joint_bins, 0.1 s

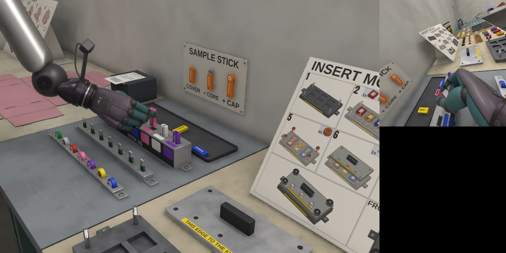R joints -39 64 -30 113 63 -40 78, 594 -36 100, 87 1 -50, 1 -100 0, 6, tips 15 31 124, 16 60 126, 7 44 68, -10 41 60, -21 40 54. Torso joints 736. Base. Camera 145 -735 447, 58 70 -42, 78 -63 1

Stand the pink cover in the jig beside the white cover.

128 130 129 127 128 127 129 0 128 128 128 128 128 128 128 128 128 128 128 128 128 128 128 128 128 128 128
